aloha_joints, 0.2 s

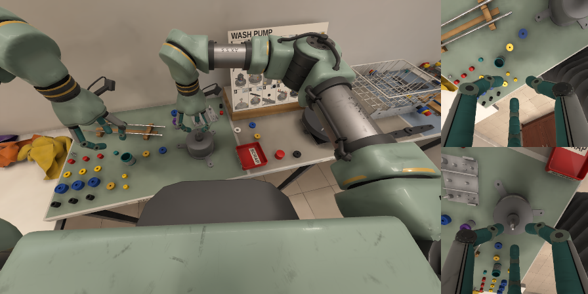R joints 93 3 -89 92 -123 111 55, 444 73 151, 0 -1 -100, -100 4 0, 43, tips 0 -29 146, 26 15 147, -25 15 146. L joints 108 66 -93 129 -116 119 -64, 360 311 209, -1 1 -100, 5 -100 -1, 45, tips 0 31 147, 26 -15 147, -26 -15 147. Torso joints 396. Base. Camera 95 2 557, 53 -2 -85, -4 -100 0
[1.878, 1.153, -1.617, 2.249, -2.032, 2.085, -1.120, 0.31, 0.000, 0.031, 0.147, 0.026, -0.015, 0.147, -0.026, -0.015, 0.147, 1.627, 0.054, -1.550, 1.609, -2.148, 1.946, 0.958, 0.30, 0.000, -0.029, 0.146, 0.026, 0.015, 0.147, -0.025, 0.015, 0.146, 0.396, 0.000, 0.000, 0.000]

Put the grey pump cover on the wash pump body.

[1.877, 1.154, -1.616, 2.249, -2.031, 2.084, -1.121, 0.32, 0.000, 0.031, 0.147, 0.026, -0.015, 0.147, -0.026, -0.016, 0.146, 1.611, 0.049, -1.556, 1.606, -2.158, 1.931, 0.962, 0.30, 0.000, -0.030, 0.146, 0.025, 0.014, 0.147, -0.026, 0.014, 0.146, 0.396, 0.000, 0.000, 0.000]
